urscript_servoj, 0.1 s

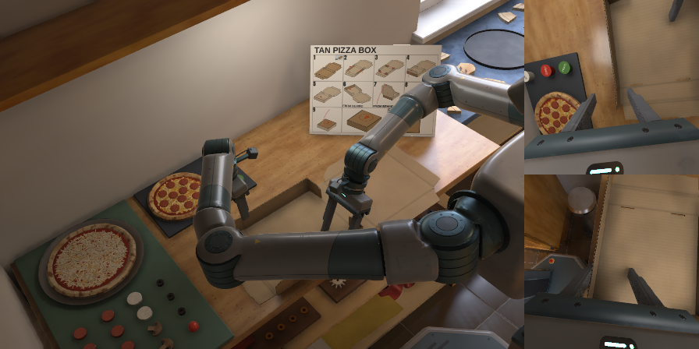R joints 75 9 -100 105 -108 59 11, 454 163 21, -5 39 -92, 100 -2 -6, 79. L joints 79 51 -84 88 -94 76 -55, 680 337 101, 11 -15 -98, -99 3 -12, 74. Torso joints 716. Base. Camera -256 834 1279, 59 -38 -71, -61 -79 -9
servoj([1.3040, 0.1510, -1.7396, 1.8250, -1.8928, 1.0379, 0.1870]) # right
rq_move(97) # right
servoj([1.3807, 0.8875, -1.4744, 1.5407, -1.6418, 1.3334, -0.9649]) # left
rq_move(107) # left
set_torso([0.716])
set_base([0.000, 0.000, 0.0000])

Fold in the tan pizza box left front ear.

servoj([1.2933, 0.1489, -1.7426, 1.7941, -1.8639, 1.0309, 0.1521]) # right
rq_move(96) # right
servoj([1.3982, 0.8096, -1.4817, 1.3630, -1.6983, 1.2826, -1.0541]) # left
set_torso([0.715])
set_base([0.000, 0.000, -0.0005])
